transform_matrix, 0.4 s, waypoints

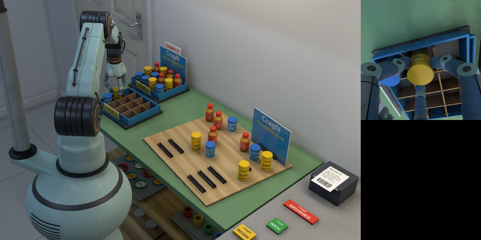R 570 292 73, 1 2 -100, 43 -90 -1, 33, tips 0 -25 146, 21 12 146, -21 12 146. Base. Camera -823 -794 1064, 73 40 -55, 48 -88 0
matrix: 0.902 0.431 0.010 0.570 0.431 -0.902 0.021 0.292 0.018 -0.015 -1.000 0.073; gripper: 0.033; thumb: 0.000 -0.025 0.146; index: 0.021 0.012 0.146; middle: -0.021 0.012 0.146
base: 0.000 0.000 0.000

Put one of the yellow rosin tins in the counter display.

gripper: 0.043; thumb: 0.000 -0.030 0.146; index: 0.026 0.014 0.146; middle: -0.026 0.014 0.146
base: 0.001 0.001 0.000
